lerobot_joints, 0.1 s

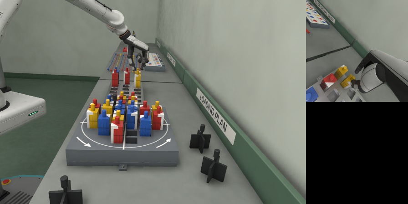R joints -63 29 86 -33 33 28, 418 653 154, 3 5 -100, 71 70 6, 13, tips 21 42 177, 22 91 179, 9 61 105, -14 57 94, -30 55 85. Torso joints 461. Camera 907 -492 443, -29 88 -37, 94 34 7
{"j1.pos": -63.0, "j2.pos": 28.6, "j3.pos": 86.1, "j4.pos": -32.8, "j5.pos": 32.8, "j6.pos": 28.1, "grip.pos": 9, "thumb_x.pos": 21.2, "thumb_y.pos": 42.3, "thumb_z.pos": 177.0, "index_x.pos": 22.0, "index_y.pos": 90.8, "index_z.pos": 178.7, "middle_x.pos": 8.6, "middle_y.pos": 61.4, "middle_z.pos": 104.9, "ring_x.pos": -13.7, "ring_y.pos": 56.8, "ring_z.pos": 93.5, "little_x.pos": -30.1, "little_y.pos": 55.1, "little_z.pos": 84.8, "t1.pos": 461.0}

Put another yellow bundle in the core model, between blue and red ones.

{"j1.pos": -62.9, "j2.pos": 28.8, "j3.pos": 87.2, "j4.pos": -32.9, "j5.pos": 31.0, "j6.pos": 29.5, "grip.pos": 3, "thumb_x.pos": 21.2, "thumb_y.pos": 47.3, "thumb_z.pos": 177.0, "index_x.pos": 23.0, "index_y.pos": 83.8, "index_z.pos": 178.7, "middle_x.pos": 7.6, "middle_y.pos": 61.4, "middle_z.pos": 105.9, "ring_x.pos": -13.8, "ring_y.pos": 56.7, "ring_z.pos": 93.4, "little_x.pos": -30.0, "little_y.pos": 55.6, "little_z.pos": 84.4, "t1.pos": 461.0}
